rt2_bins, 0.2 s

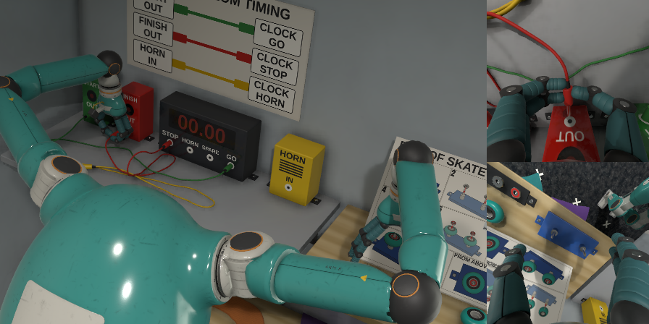R 332 -438 145, 0 1 -100, -57 82 1, 126, tips 0 -75 146, 12 74 147, -12 74 147. L 519 426 32, 6 0 -100, 11 99 0, 6, tips 0 12 128, 12 -10 129, -12 -11 130. Base. Camera -851 -671 1051, 76 38 -52, 49 -87 8

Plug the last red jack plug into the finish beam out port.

0 128 128 128 128 128 128 0 128 128 128 128 128 128 128 128 128 139 128 128 127 127 130 255 128 128 128 128 128 128 128 128 128 128 128 128
